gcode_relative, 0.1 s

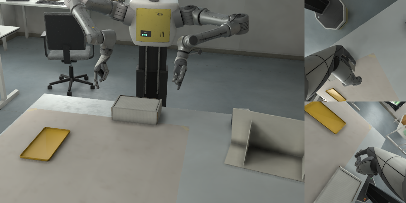R 657 -212 212, 6 50 -87, -11 -86 -50, 0, tips 27 85 102, 31 119 131, 6 43 70, -11 41 64. L 633 161 206, 90 -13 -41, 43 13 89, 29, tips 14 -20 134, 16 -83 135, 6 -47 80, -11 -44 72. Base. Camera 2447 42 975, -90 -1 -44, -3 100 3

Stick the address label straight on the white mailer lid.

T1 G91 G1 X0.0 Y0.3 Z0.1
T2 G91 G1 X-3.5 Y22.4 Z-5.8 A0.6 B-0.7 C0.3 S19.3
T2 M100 (thumb) 0.0 -1.7 0.0
T2 M100 (index) 0.0 1.4 0.0
